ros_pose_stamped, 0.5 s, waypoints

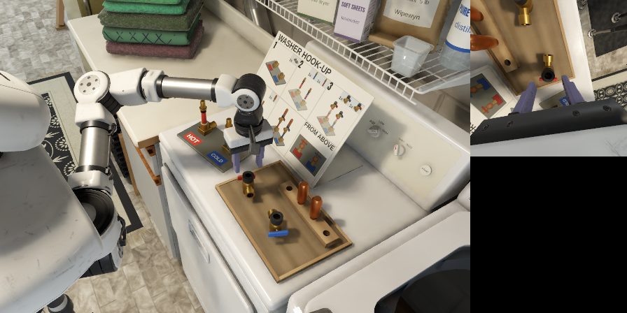R 659 12 1032, 1 0 -100, -95 32 -1, 51. Base. Camera 200 -500 1730, 45 56 -70, 78 -63 0
pose: {position: {x: 0.6592, y: 0.0125, z: 1.0322}, orientation: {x: -0.585, y: 0.811, z: -0.004, w: 0.004}}
gripper: {position: 0.0512}
base: {forward: 0.0000, left: 0.0000, turn_left: 0.000}

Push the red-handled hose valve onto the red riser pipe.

pose: {position: {x: 0.6593, y: 0.0112, z: 1.0193}, orientation: {x: -0.590, y: 0.807, z: -0.004, w: 0.004}}
base: {forward: -0.0002, left: -0.0001, turn_left: 0.000}
